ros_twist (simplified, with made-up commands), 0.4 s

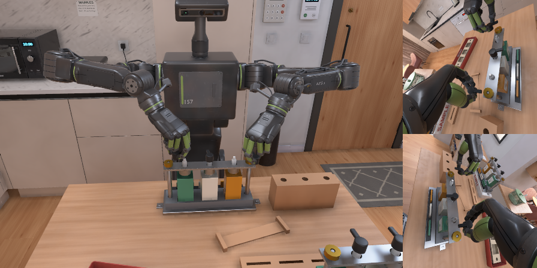R 432 -83 217, -2 -1 -100, 53 85 -2, 15, tips 15 30 124, 24 60 125, 7 61 125, -10 43 56, -22 41 51. L 444 147 204, 0 1 -100, -65 76 0, 14, tips 15 -31 124, 24 -60 125, 7 -62 125, -10 -43 56, -22 -42 51. Base. Camera 1160 -41 664, -88 4 -47, 4 100 0

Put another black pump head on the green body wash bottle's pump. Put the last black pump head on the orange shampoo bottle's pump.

right_twist: {linear: {x: 0.000, y: 0.005, z: 0.000}, angular: {x: 0.02, y: 0.00, z: 0.01}}
right_gripper: {position: 0.000}
right_thumb: {thumb_x: 0.000, thumb_y: 0.000, thumb_z: 0.000}
right_index: {index_x: 0.000, index_y: 0.000, index_z: 0.000}
right_middle: {middle_x: 0.000, middle_y: 0.000, middle_z: 0.000}
right_ring: {ring_x: 0.000, ring_y: 0.000, ring_z: 0.000}
right_little: {little_x: 0.000, little_y: 0.000, little_z: 0.000}
left_twist: {linear: {x: -0.036, y: -0.073, z: 0.027}, angular: {x: 0.01, y: -0.01, z: -0.20}}
left_gripper: {position: 0.001}
left_thumb: {thumb_x: 0.000, thumb_y: 0.000, thumb_z: 0.000}
left_index: {index_x: 0.000, index_y: 0.000, index_z: 0.000}
left_middle: {middle_x: 0.000, middle_y: 0.000, middle_z: 0.000}
left_ring: {ring_x: 0.000, ring_y: 0.000, ring_z: 0.000}
left_little: {little_x: 0.000, little_y: 0.000, little_z: 0.000}
cmd_vel: {linear: {x: 0.000, y: 0.000}, angular: {z: 0.000}}
